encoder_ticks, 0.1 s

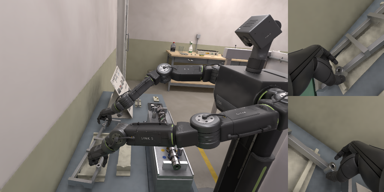R joints 87 24 -120 60 49 -42 87, 722 -221 904, 16 -5 -99, 94 -29 17, 24, tips 12 14 105, 12 65 105, 6 37 62, -8 34 55, -18 33 50. L joints 77 7 -95 31 81 -40 12, 731 83 904, -1 0 -100, -96 29 1, 20, tips 12 -17 105, 13 -63 106, 6 -36 62, -8 -34 55, -18 -33 50. Torso joints 764. Base. Camera 679 625 1454, -19 -90 -40, -98 18 8
3040,2321,678,2727,2601,1566,3034,24,12,14,105,12,65,105,6,37,62,-8,34,55,-18,33,50,2928,2122,969,2399,2973,1598,2185,20,12,-17,105,13,-63,106,6,-36,62,-8,-34,55,-18,-33,50,764,0,0,2048

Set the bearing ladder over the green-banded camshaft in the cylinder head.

3040,2321,678,2728,2601,1566,3034,22,12,16,105,12,63,105,6,37,62,-8,34,55,-18,33,49,2928,2122,969,2399,2973,1598,2186,21,12,-16,105,13,-63,105,5,-36,63,-8,-34,56,-18,-33,49,764,0,0,2048
